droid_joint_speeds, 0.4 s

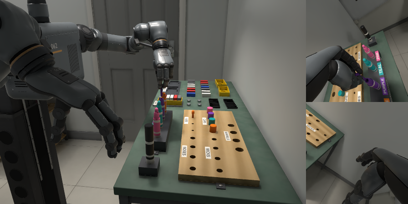R joints -15 56 43 135 69 -95 16, 406 -450 213, 0 0 -100, 100 0 0, 96, tips 17 -13 122, 29 106 123, 6 107 125, -18 107 121. L joints 46 65 -36 133 84 -68 4, 468 67 168, 0 0 -100, -39 92 0, 2, tips 17 -37 123, 24 -56 124, 6 -55 124, -14 -43 56. Torso joints 653. Base. Camera 590 -787 412, -17 92 -34, 99 17 -3

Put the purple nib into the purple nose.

[0.00, 0.00, 0.00, 0.00, 0.00, 0.00, 0.00, 0.00, 0.000, 0.000, 0.000, 0.000, 0.000, 0.000, 0.000, 0.000, 0.000, 0.000, 0.000, 0.000, -0.11, -0.02, -0.10, 0.01, -0.16, 0.10, -0.03, 1.00, 0.000, 0.000, 0.000, 0.000, 0.000, 0.000, 0.000, 0.000, 0.000, 0.000, 0.000, 0.000, 0.000, 0.000, 0.000, 0.000]
